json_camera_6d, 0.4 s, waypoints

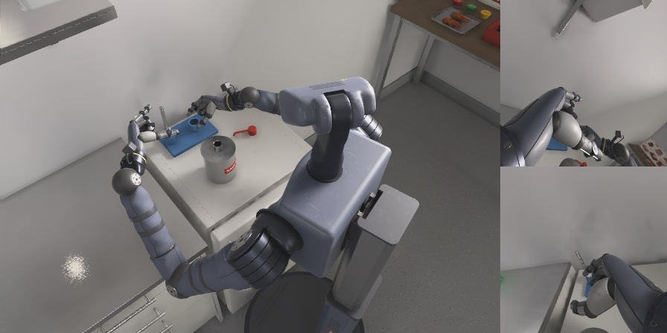R -201 -172 1409, -70 70 15, -54 -65 53, 36, tips 15 11 124, 15 81 125, 6 43 74, -10 40 65, -22 39 60. L -255 -134 1125, 67 -50 54, 71 65 -28, 72, tips 15 12 123, 16 -105 124, 6 -44 74, -10 -40 67, -21 -39 59. Base. Camera 1220, -3 -61 -79
{"right": {"position": [-0.201, -0.172, 1.409], "rotation": [-0.475, -0.288, -0.831, -0.539, -0.652, 0.534], "gripper": 0.036, "thumb": [0.015, 0.011, 0.124], "index": [0.015, 0.081, 0.125], "middle": [0.006, 0.043, 0.074], "ring": [-0.010, 0.040, 0.065], "little": [-0.022, 0.039, 0.060]}, "left": {"position": [-0.255, -0.134, 1.125], "rotation": [0.208, -0.572, -0.793, 0.709, 0.647, -0.280], "gripper": 0.072, "thumb": [0.015, 0.012, 0.123], "index": [0.016, -0.105, 0.124], "middle": [0.006, -0.044, 0.074], "ring": [-0.010, -0.040, 0.067], "little": [-0.021, -0.039, 0.059]}, "base": [0.000, 0.000, 0.000]}

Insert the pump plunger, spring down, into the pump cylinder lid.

{"right": {"position": [-0.273, -0.220, 1.450], "rotation": [-0.459, -0.303, -0.835, -0.532, -0.659, 0.531], "gripper": 0.020, "thumb": [0.015, 0.025, 0.123], "index": [0.015, 0.068, 0.124], "middle": [0.006, 0.043, 0.072], "ring": [-0.010, 0.041, 0.064], "little": [-0.021, 0.040, 0.058]}, "left": {"position": [-0.255, -0.134, 1.125], "rotation": [0.208, -0.572, -0.794, 0.709, 0.647, -0.280], "gripper": 0.072, "thumb": [0.015, 0.012, 0.123], "index": [0.016, -0.106, 0.124], "middle": [0.006, -0.043, 0.075], "ring": [-0.010, -0.040, 0.067], "little": [-0.021, -0.039, 0.059]}, "base": [0.000, 0.000, 0.000]}
